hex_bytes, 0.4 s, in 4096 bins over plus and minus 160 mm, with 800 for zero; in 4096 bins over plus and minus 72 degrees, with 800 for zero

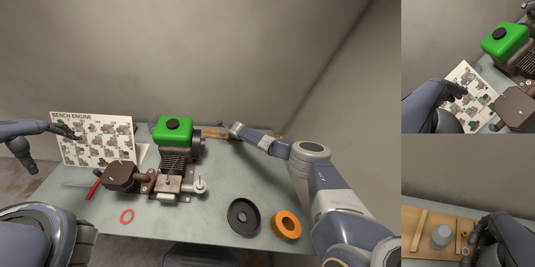R 192 666 577, -16 98 9, 50 0 87, 10, tips 18 29 106, 18 65 107, 7 43 74, -10 40 66, -21 40 59. L -411 313 219, 0 100 0, -25 0 -97, 96, tips 15 12 123, 21 -106 124, 4 -106 125, -13 -107 122, -28 -104 102. Base. Head 5 47. Camera 674, 0 73 68, 100 0 0

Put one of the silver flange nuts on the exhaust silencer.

7F5801853800800800E4480080080080180D811800800800800800800800800800800800800800800800000800800800800800800800800800800800800800800800800800800800800
